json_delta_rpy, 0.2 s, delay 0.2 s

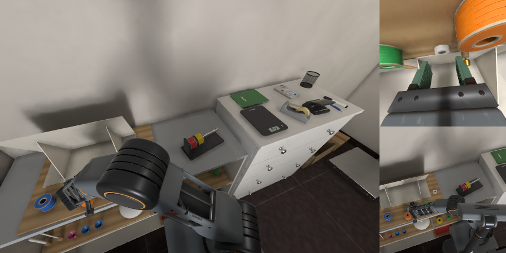R 406 437 62, 66 6 -75, -9 100 1, 53. Base. Camera 17 142 658, 67 -21 -71, -30 -95 0

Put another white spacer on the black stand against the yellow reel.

{"arm": {"position": {"x": 8.4, "y": 1.1, "z": -9.1}, "grip": 0.61}}
